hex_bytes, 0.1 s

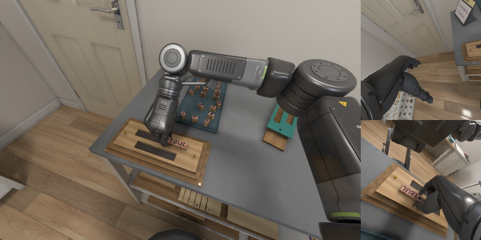R -23 365 241, 0 100 0, -33 0 -94, 8, tips 16 30 124, 16 62 125, 7 45 63, -10 43 56, -22 42 51. L -380 129 114, 0 100 0, 20 0 -98, 96, tips 15 12 123, 21 -106 124, 4 -106 125, -13 -107 122, -28 -104 102. Base. Head -12 35. Camera 405, 4 75 66, 100 -5 0

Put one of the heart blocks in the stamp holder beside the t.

800800800800800800E268008008007FF814802800800800800800800800800800800800800800800800000800800800800800800800800800800800800800800800800800800800800
